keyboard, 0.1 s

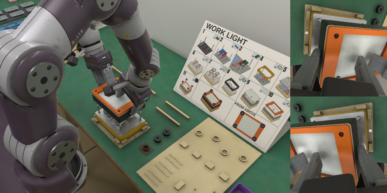R -58 597 629, -26 91 32, 61 41 -68, 62. L -128 596 704, 29 91 -31, 60 -42 -68, 62. Base. Camera 1543, 0 67 74, 100 0 0

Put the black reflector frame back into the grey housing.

R> f1 x2 L> f1 x2
